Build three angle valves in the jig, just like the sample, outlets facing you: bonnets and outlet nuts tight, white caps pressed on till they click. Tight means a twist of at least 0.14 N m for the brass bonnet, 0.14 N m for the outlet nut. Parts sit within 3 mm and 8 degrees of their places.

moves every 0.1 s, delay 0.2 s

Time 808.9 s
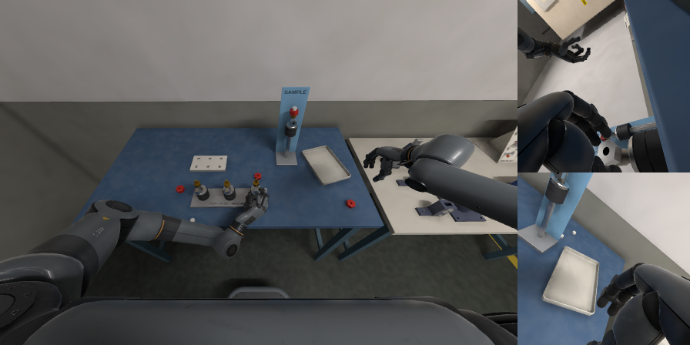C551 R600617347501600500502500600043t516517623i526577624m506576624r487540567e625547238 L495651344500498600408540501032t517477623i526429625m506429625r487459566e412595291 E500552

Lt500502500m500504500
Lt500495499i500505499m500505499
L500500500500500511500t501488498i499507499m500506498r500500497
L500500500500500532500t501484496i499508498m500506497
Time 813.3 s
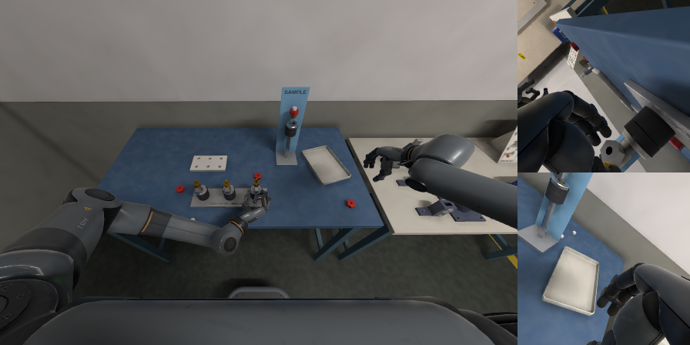C551 R600617347501600500502500600043t516517623i526577624m506576624r487540567e625547238 L494650344499498600400495499036t516479623i526427625m506427624r487460567e406587294 E500552

L501501500501501482500
L500500500500500496500
hold
hold
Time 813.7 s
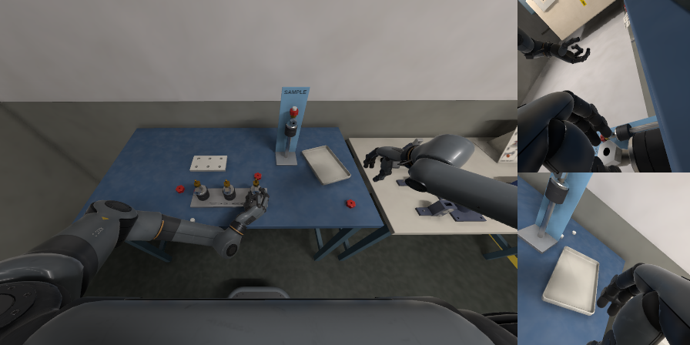C551 R600617347501600500502500600043t516517623i526577624m506576624r487540567e625547238 L495651345500498600408540501036t516479623i526427625m506427624r487460567e412595291 E500552

hold
Lt500498500i500503500m500502500
L500500501t500492500i500505500m500508500
Lt500490500i500505500m500509500
Lt500496500i500505500m500504500
